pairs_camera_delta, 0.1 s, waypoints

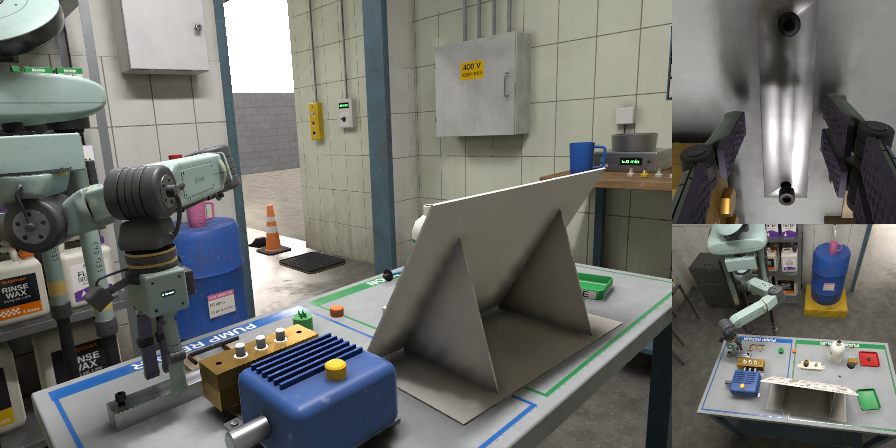R -230 200 658, 7 98 20, -64 -11 76, 54. Base. Camera 361, -6 -98 -20

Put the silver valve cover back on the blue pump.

position x=+1 y=+18 z=+4 rotation rx=+0.3 ry=+0.1 rz=-0.1 | base forward=+0 left=+0 turn_left=+0.0
